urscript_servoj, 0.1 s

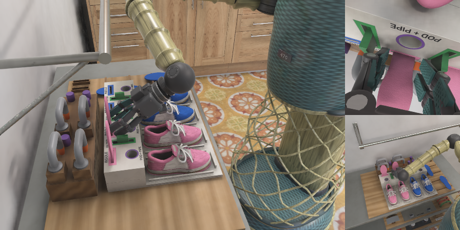R joints 98 30 71 117 -142 -92 -68, 784 -57 127, 77 -27 -58, 33 94 0, 58. Torso joints 570. Base. Camera 971 645 721, -37 -69 -63, -88 47 0
servoj([1.7174, 0.5241, 1.2430, 2.0407, -2.4845, -1.6093, -1.1896])
rq_move(123)
set_torso([0.570])
set_base([0.000, 0.000, 0.0000])

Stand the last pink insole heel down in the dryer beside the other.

servoj([1.7173, 0.5245, 1.2427, 2.0404, -2.4848, -1.6085, -1.1896])
rq_move(143)
set_base([0.000, 0.000, -0.0002])
